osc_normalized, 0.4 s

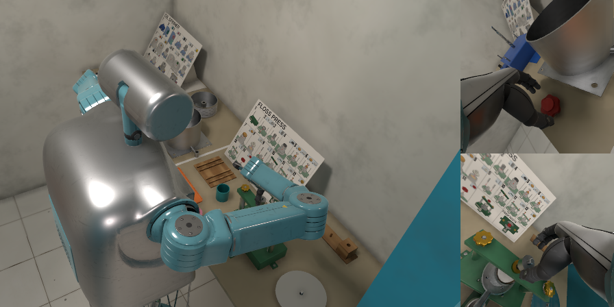R 482 -15 230, -1 0 -100, 100 1 -1, 62, tips 17 4 124, 24 81 125, 6 81 125. L 313 596 50, 1 2 -100, -38 -92 -2, 68, tips 15 -5 124, 24 -88 126, 6 -88 125. Base. Camera -200 -653 1264, 45 58 -68, 84 -53 10

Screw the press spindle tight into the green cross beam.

[0.003, 0.096, -0.011, -0.004, 0.007, 0.003, 0.04, -0.006, 0.028, -0.002, 0.000, 0.000, 0.000, 0.000, 0.000, 0.000, 0.000, 0.000, 0.000, 0.000, 0.000, 0.000, -0.41, 0.000, 0.000, 0.000, 0.000, 0.000, 0.000, 0.000, 0.000, 0.000, 0.000, 0.000, 0.000]
